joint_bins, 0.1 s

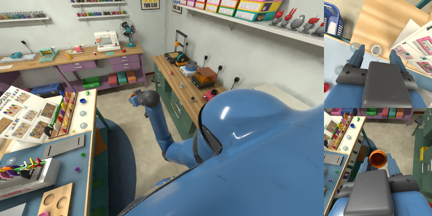R joints 2 16 141 2 -103 -1, 556 -229 1145, 81 0 -58, 0 -100 0, 49. L joints 62 55 44 -10 -72 21, 389 886 969, 6 47 -88, 99 -13 0, 74. Torso joints 670. Base. Head -40 49. Camera 91 -50 1594, 51 -43 -75, -64 -77 0

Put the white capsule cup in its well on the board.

128 127 128 128 129 128 127 128 128 127 128 128 128 201 120 128 128 128 128 128
